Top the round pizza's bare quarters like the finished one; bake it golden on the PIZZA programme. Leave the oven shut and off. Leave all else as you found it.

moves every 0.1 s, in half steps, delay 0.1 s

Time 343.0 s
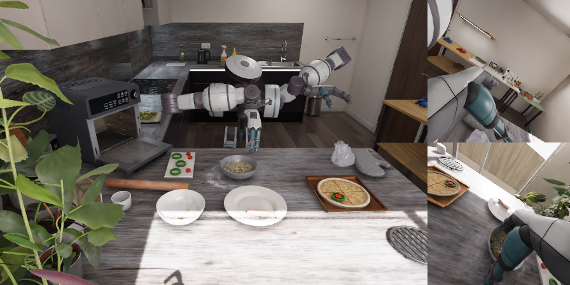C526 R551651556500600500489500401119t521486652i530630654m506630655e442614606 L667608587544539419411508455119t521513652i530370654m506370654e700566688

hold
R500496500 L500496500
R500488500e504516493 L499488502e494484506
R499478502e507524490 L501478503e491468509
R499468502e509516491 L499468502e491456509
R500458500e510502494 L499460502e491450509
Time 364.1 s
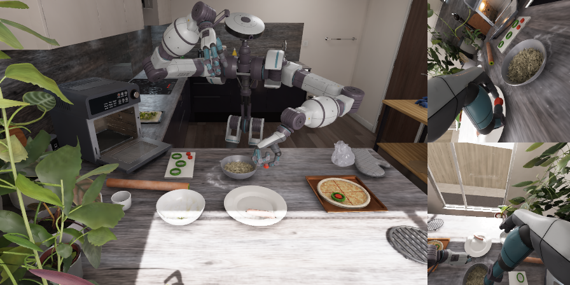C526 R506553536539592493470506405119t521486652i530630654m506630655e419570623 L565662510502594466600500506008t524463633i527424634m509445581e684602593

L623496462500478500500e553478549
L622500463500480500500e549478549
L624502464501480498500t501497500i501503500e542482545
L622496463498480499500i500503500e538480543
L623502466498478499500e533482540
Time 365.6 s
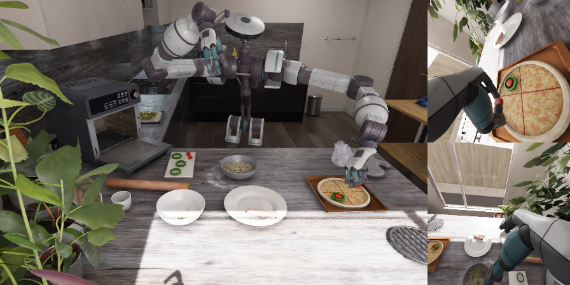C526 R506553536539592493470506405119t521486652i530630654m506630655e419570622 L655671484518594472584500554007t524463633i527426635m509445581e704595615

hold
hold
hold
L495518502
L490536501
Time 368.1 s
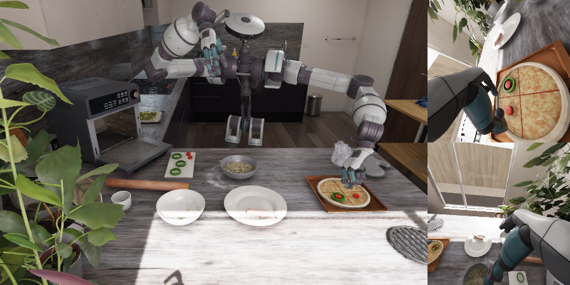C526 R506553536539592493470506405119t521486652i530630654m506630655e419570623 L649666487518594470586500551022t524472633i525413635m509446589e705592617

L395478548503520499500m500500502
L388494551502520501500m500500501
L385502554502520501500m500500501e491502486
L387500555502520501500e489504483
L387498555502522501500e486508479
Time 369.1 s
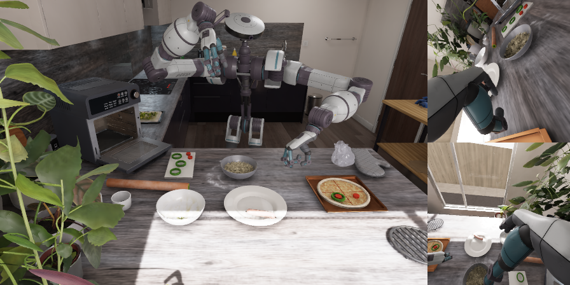C526 R506553536539592493470506405119t521486652i530630654m506630655e419570623 L589662515507594467598498517021t524471633i525413635m509446593e697597605

L387502555502520501500
L387500555500520500500e454520450
L386500552500520500500e449520447
L386500552502522501500e444520447
L386500552502522501500
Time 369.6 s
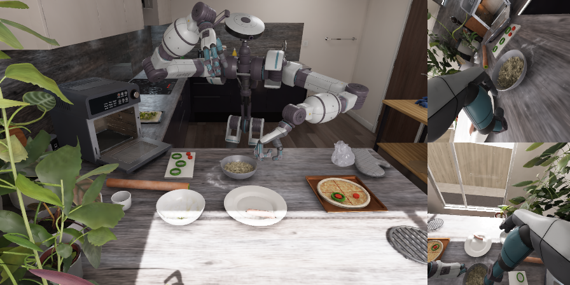C526 R506553536539592493470506405119t521486652i530630654m506630655e419570622 L559662530501594467600498499021t524471633i525413635m509446593e684603592

L387498553500520500500
L387502555500520500500
L387500553501520503500
L386500552502520501500e416520450
L387500553500520500500e411514450
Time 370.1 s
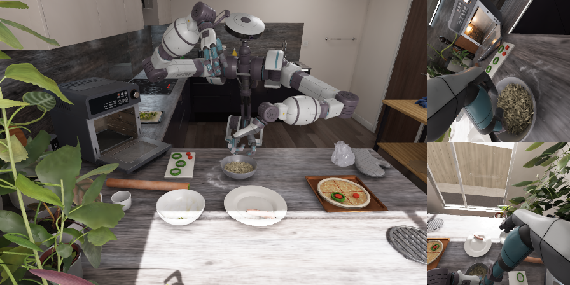C526 R506553536539592493470506405119t521486652i530630654m506630655e419570622 L528662544495594468598499480021t524471633i525413635m509446593e663610578

L385500554500520500500e405516453
L387502555502520501500e402520459
L386498552502520501500e398516461
L388500551500520500500e395514466
L387502553499520502500e393514472
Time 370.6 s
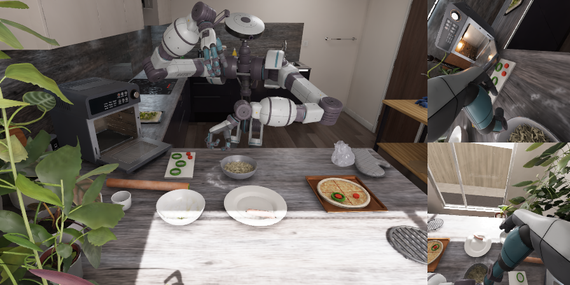C526 R506553536539592493470506405119t521486652i530630654m506630655e419570622 L498662558489595470593499463021t524471633i525413635m509446593e636614567

L388504551499520502500e393514479
L398524550502518501500e398522486
L409542542502516501500e410528495
L434552530499512502500
L457548520
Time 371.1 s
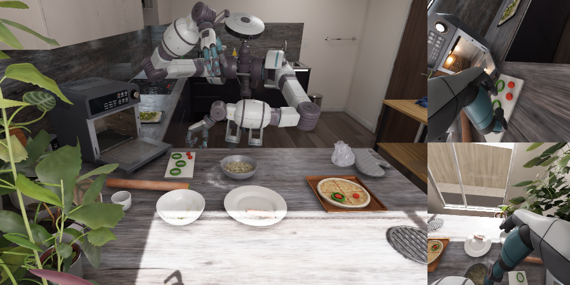C526 R506553536539592493470506405119t521486652i530630654m506630655e419570622 L470668571484595473585499448021t524471633i525413635m509446593e611620564

L481530510499502502500
L496510503
hold
hold
L503524499
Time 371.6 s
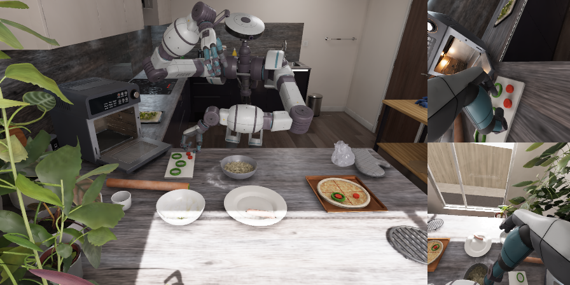C526 R506553536539592493470506405119t521486652i530630654m506630655e419570622 L467673573483595472584499446021t524471633i525413635m509446593e609622565

L504544497
L503548499
L501534498
L500520500
hold
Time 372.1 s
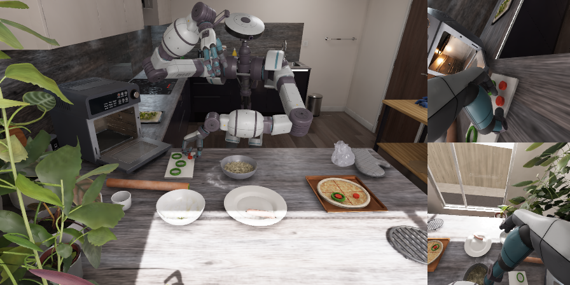C526 R506553536539592493470506405119t521486652i530630654m506630655e419570622 L467682572483595472584499446021t524471633i525413635m509446593e609627567

hold
hold
Lt500498500i500502500
Lt500495500i500505500
hold
Li501505500
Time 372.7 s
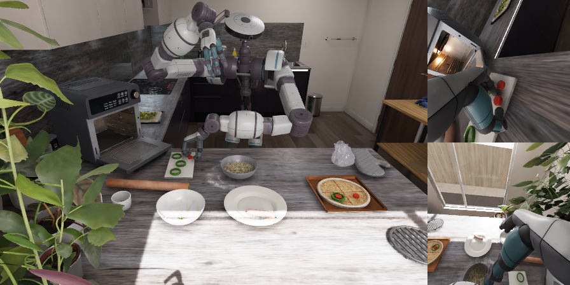C526 R506553536539592493470506405119t521486652i530630654m506630655e419570622 L467683572483595472584499446018t524469633i525415635m509446593e609627567

Lt500498500i501505500
Li501505500
Lt500498500i501505500
Lt500501500i500501500
Lt500499499i500501499m500500499
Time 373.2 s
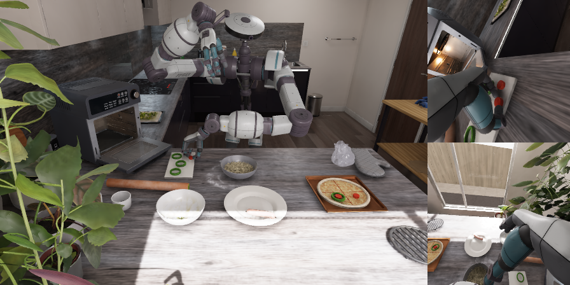C526 R506553536539592493470506405119t521486652i530630654m506630655e419570622 L467683572483595472584499446010t524465633i527423636m509446593e609627567

Lt500498499i500502498m500501496
hold
Lt500497499i500503499m500500496
Lm500500496
Li500503499m500500496
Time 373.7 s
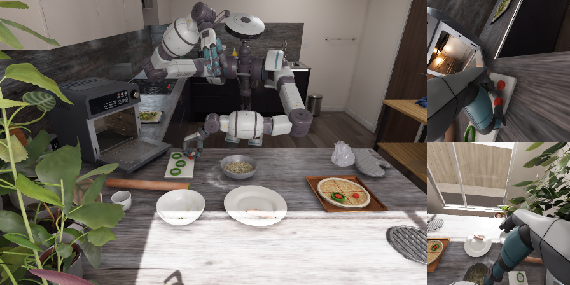C526 R506553536539592493470506405119t521486652i530630654m506630655e419570622 L467683572483595472584499446009t524464633i526424635m509446588e609627567

Lt500497499i500504499m500500496
Lm500500496
hold
Lm500499498
L500496500
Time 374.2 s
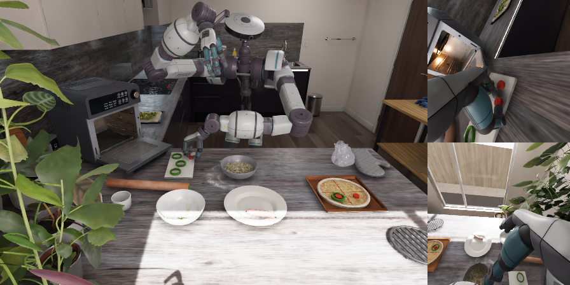C526 R506553536539592493470506405119t521486652i530630654m506630655e419570622 L467683572483595472584499446007t524463633i527425635m509446582e609627567

L505474498
L514446496e513466489
L528420490500498500500
L548412483
L576432473503496499500
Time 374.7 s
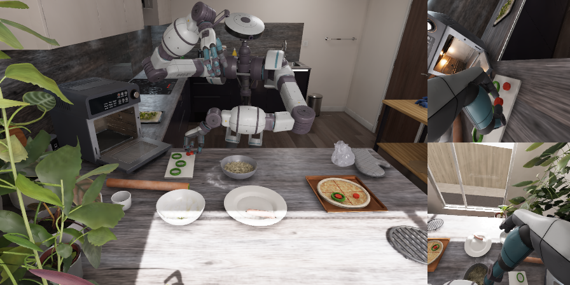C526 R506553536539592493470506405119t521486652i530630654m506630655e419570623 L471670571483594472585499447007t524463633i527425635m509445581e615619564

L600456463503494499500
L616480458500492500500e613476518
L622494454500492500500e618478525
L622500454501492498500e616482533
L621502456501492498500e611486539
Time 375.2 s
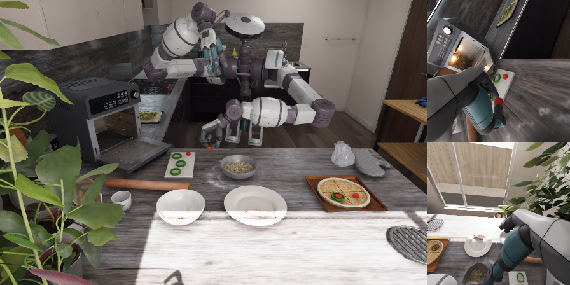C526 R506553536539592493470506405119t521486652i530630654m506630655e419570622 L499662561485594471588500452007t524463633i527425635m509445581e644613570

L621498456501492498500t500497499i500503499m500499499e610482545
L622502454501492498500e605480550
L622500454500492500500e599476553
L622500454500492500500e592476556
L621502456501492498500e585476557
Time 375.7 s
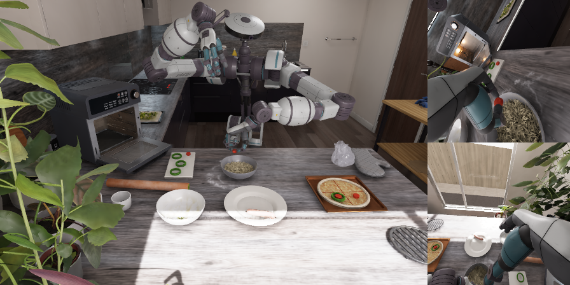C526 R506553536539592493470506405119t521486652i530630654m506630655e419570623 L532662549487594470591500459008t524463633i527425635m509444580e672608583

L619500455501492498500e578474558
L619500455501492498500e573472558
L622500454501492498500
L622502454501492498500
L622500454500492500500
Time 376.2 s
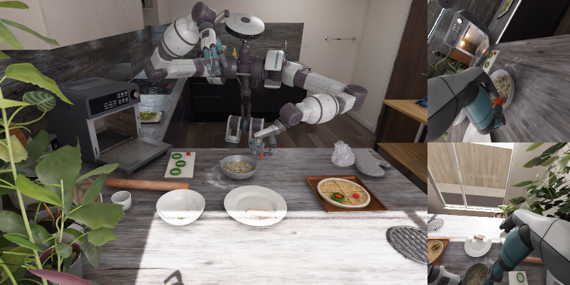C526 R506553536539592493470506405119t521486652i530630654m506630655e419570622 L561662538489595470594500465007t524463633i527425635m509444580e688602596

L621500456500492500500
L621502456501492498500
L619500455499492497500e535472544
L620500453498492499500e529474538
L620498453500492500500e528476537
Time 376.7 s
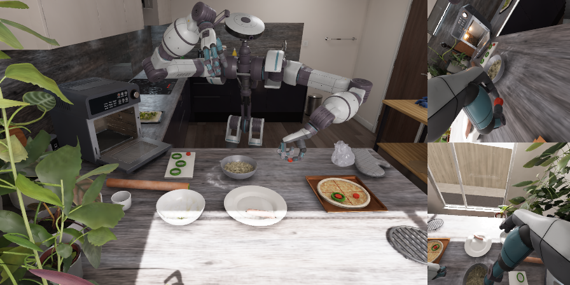C526 R506553536539592493470506405119t521486652i530630654m506630655e419570623 L597662525491595469596500472007t524463633i527425635m509444580e702595613

L621504456501492498500t501496499
L622498454499492497500
L621500456501492498500
L621504456501492498500
L616512458498492499500
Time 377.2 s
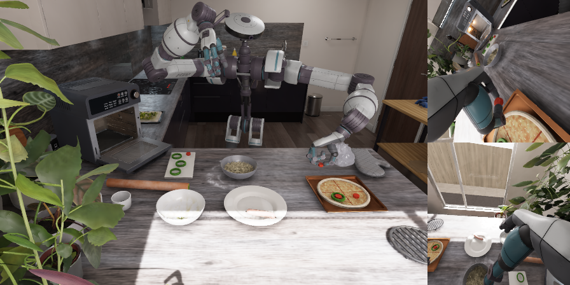C526 R506553536539592493470506405119t521486652i530630654m506630655e419570623 L626662514493595469598500478007t524463633i527425635m509444580e706592619

L605532461498492499500
L590554467501494498500
L566562474501496498500
L541556483499496497500e492512489
L517534493e497502494
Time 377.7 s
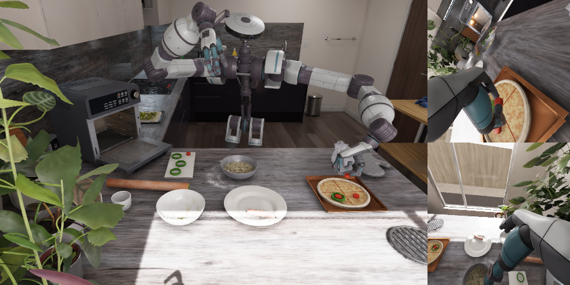C526 R506553536539592493470506405119t521486652i530630654m506630655e419570623 L652671505494595469599501483007t524462633i527425635m509444580e706594618

L505510498
hold
hold
hold
hold
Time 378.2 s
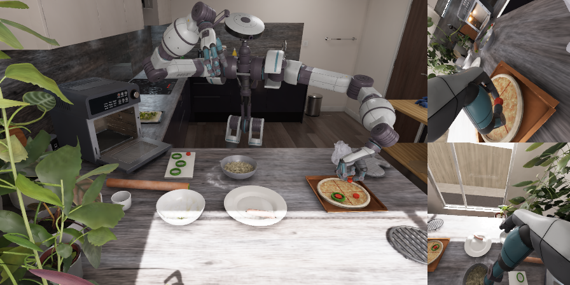C526 R506553536539592493470506405119t521486652i530630654m506630655e419570623 L654675504496595468599499484007t524462633i527425635m509444580e705595618

L498502499
L498502499
hold
hold
L500516500
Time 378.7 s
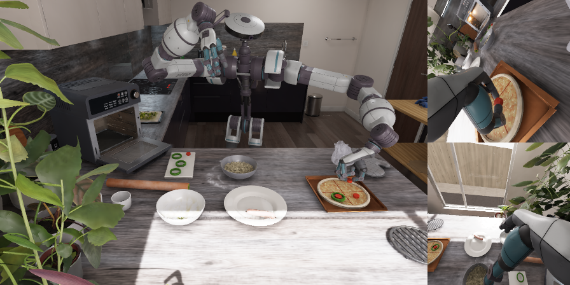C526 R506553536539592493470506405119t521486652i530630654m506630655e419570622 L654676504496595468599499484007t524462633i527425635m509444580e705595617

L499534502
L497538501
L498528499
L500516500
hold
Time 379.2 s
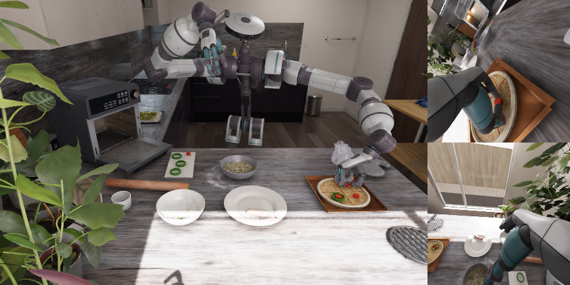C526 R506553536539592493470506405119t521486652i530630654m506630655e419570622 L654683504496595468599499484007t524462633i527425635m509444580e704597617

hold
hold
Lt500498499
Lt500499500i500501500
L500498500t500501500i500499500
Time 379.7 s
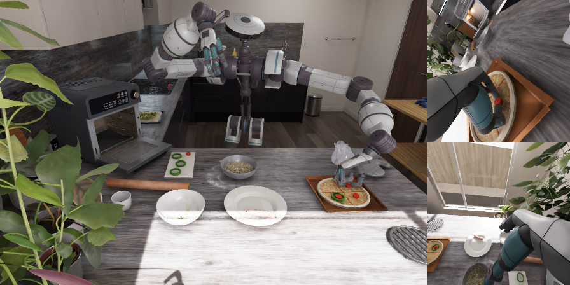C526 R506553536539592493470506405119t521486652i530630654m506630655e419570622 L654683504496595468599499485007t524463633i527425635m509444580e704597616

hold
Lt500501500i500499500
Lt500501500i500499500
Lt500504500i499497500
Lt500507500i499491499m500501504
Lt500508501i499490499m500501507
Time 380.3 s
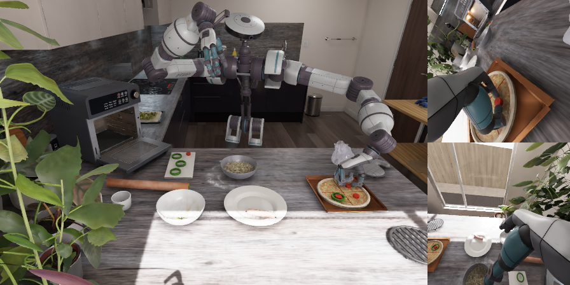C526 R506553536539592493470506405119t521486652i530630654m506630655e419570622 L654683504496595468599499485011t524465633i526423635m509444580e704597617

Lt500504500i499493500m500501509
Lm500500507
Lt500499500m500500505
hold
Lm500500502
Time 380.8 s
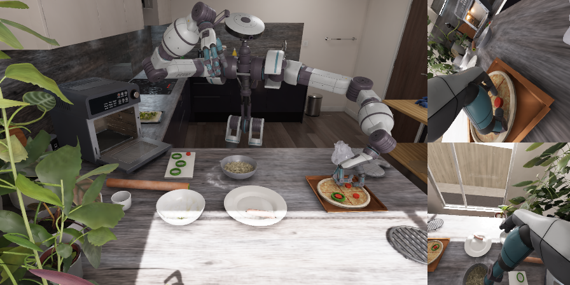C526 R506553536539592493470506405119t521486652i530630654m506630655e419570622 L654683504496595468599499485021t524471633i525413635m509446592e704597617

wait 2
L498494499
L495470502
L487444507500502500500
L470420513
L449414523500504500500
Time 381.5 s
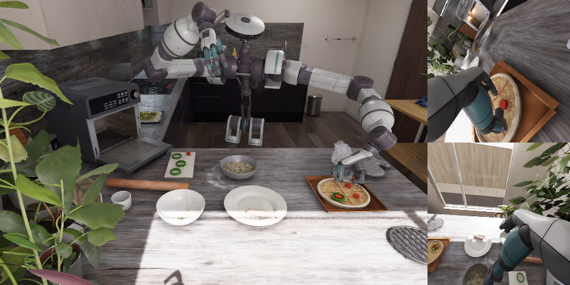C526 R506553536539592493470506405119t521486652i530630654m506630655e419570622 L652675504496595468599499484021t524471633i525413635m509446593e706594619

L421430533500506500500
L398460543502508501500
L384484547502510501500e499494497
L381494548500510500500
L378498550501510503500
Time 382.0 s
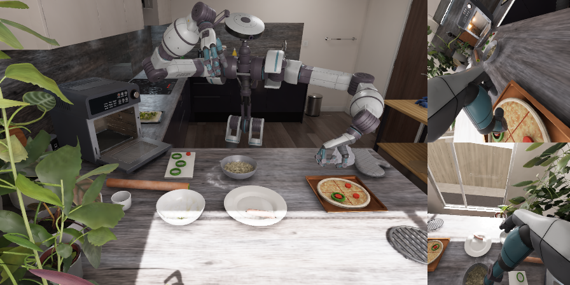C526 R506553536539592493470506405119t521486652i530630654m506630655e419570622 L628662515494595468597499478021t524471633i525413635m509446593e706591619

L377500552501510503500
L378500550501510503500
L378502550502510501500
L378502550502510501500e472516460
L378502550499510502500e466514454
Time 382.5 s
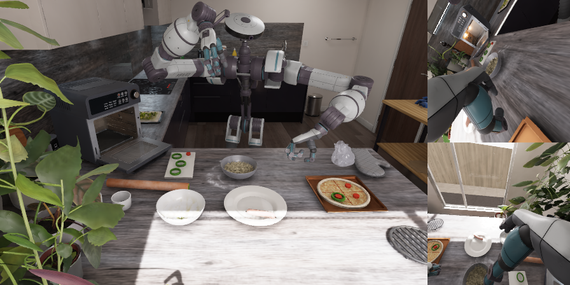C526 R506553536539592493470506405119t521486652i530630654m506630655e419570622 L595662528491595469595499469021t524471633i525413635m509446593e701596611

L378498550499510502500
L377500552502510501500
L378498550502510501500
L378500550499510502500e441526441
L378502550499510502500e435524440
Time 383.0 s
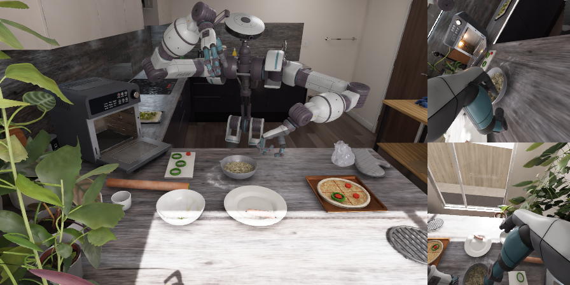C526 R506553536539592493470506405119t521486652i530630654m506630655e419570622 L562662542489595470592499461021t524471633i525413635m509446593e688603596

L377500552499510502500e427526438
L378500550502510501500e419528439
L379502553502510501500e412528439
L378498550499510502500e407524441
L379500551499510502500e401524444
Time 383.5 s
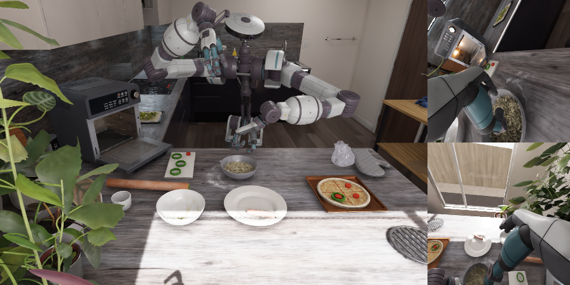C526 R506553536539592493470506405119t521486652i530630654m506630655e419570623 L533662554486595472589499454021t524471633i525413635m509446593e670608583

L378500550500510500500e396524449
L378498550500510500500e390520452
L378500550499510502500e386518459
L379500551499508502500e383518464
L379500551499508502500e380516470
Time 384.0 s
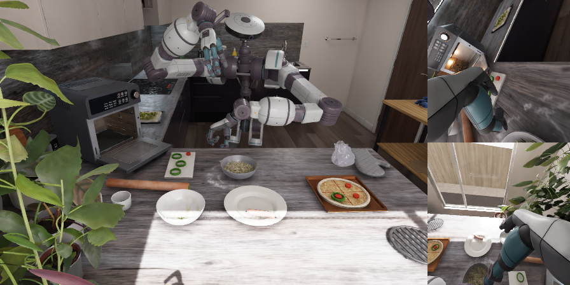C526 R506553536539592493470506405119t521486652i530630654m506630655e419570623 L497662569484595473584499445021t524471633i525413635m509446593e635615567

L382506550500510500500e378516478
L387522546499510502500e386522489
L399538541499508502500e399528498
L426554533e427534504
L453552520501502503500
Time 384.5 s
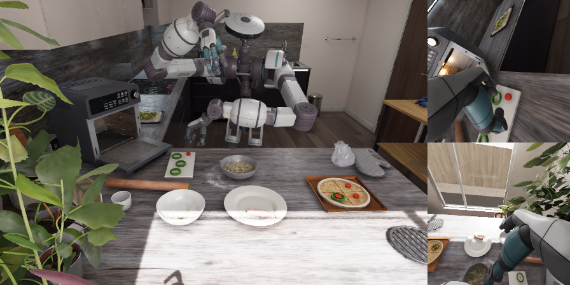C526 R506553536539592493470506405119t521486652i530630654m506630655e419570623 L469666580482595474580499439021t524471633i525413635m509446593e610619564

L480532507
hold
L503500499
hold
L500506500
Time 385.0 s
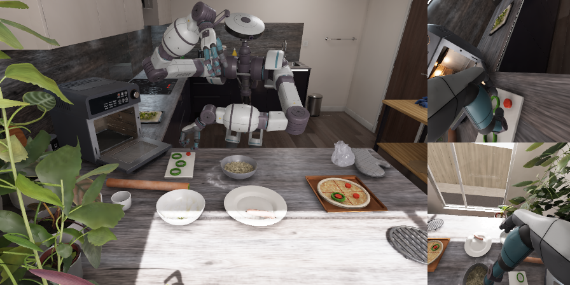C526 R506553536539592493470506405119t521486652i530630654m506630655e419570622 L463673583481595475579500439021t524471633i525413635m509446593e604624565

L501524498
L504542497
L503546499
L501534498
L500520500
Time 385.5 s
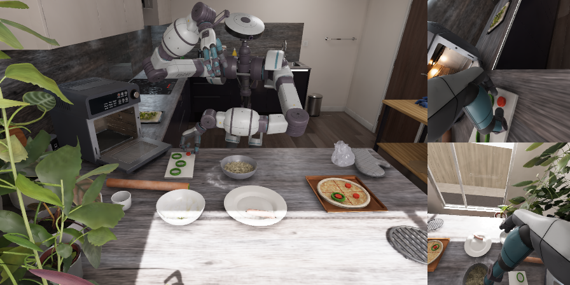C526 R506553536539592493470506405119t521486652i530630654m506630655e419570622 L463681583481595475579500439021t524471633i525413635m509446593e605628567

hold
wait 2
Lt500498500i500501500
Lt500495500i500505500
hold
Lt500496500i500504501
